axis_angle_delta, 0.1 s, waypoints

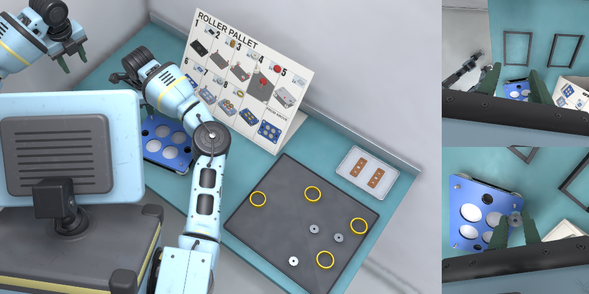R 611 -16 98, 0 1 -100, 96 29 0, 24. L 628 185 252, 1 0 -100, 76 -64 1, 48. Base. Camera -142 -366 1231, 49 9 -87, 14 -99 -2

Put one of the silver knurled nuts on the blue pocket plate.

right position: 0.0 0.1 -0.1; gripper: 0.0
left position: -0.1 0.1 0.0; rotation: -0.39 0.73 -0.56 0.7
base: 0.0 0.0 0.0
